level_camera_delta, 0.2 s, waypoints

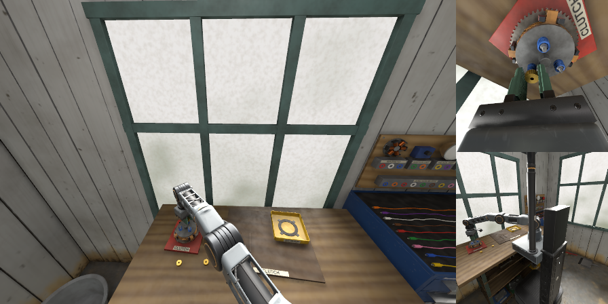R -213 676 551, -1 100 3, -60 2 -80, 23. Base. Camera 771, 0 46 89, 100 0 0

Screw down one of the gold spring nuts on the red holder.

R499500501500558503478 B500500500
